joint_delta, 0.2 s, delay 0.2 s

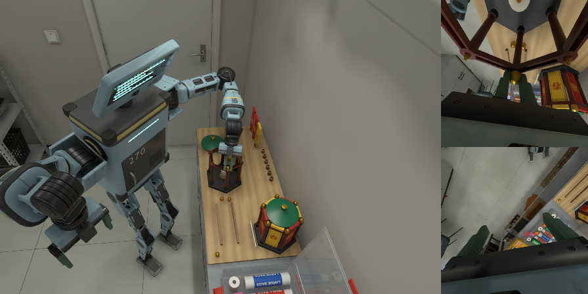R joints 165 52 -132 75 -58 115 -165, 379 -453 592, 0 0 -100, 0 100 0, 110. L joints 100 72 -107 126 89 -48 -13, 377 239 205, 21 -45 -86, 90 43 0, 20. Torso joints 516. Base. Camera 801 -552 1273, -36 60 -72, 83 55 4

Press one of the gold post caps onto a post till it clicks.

R499500500500500499500500 L502497502499503493502480 B500500500
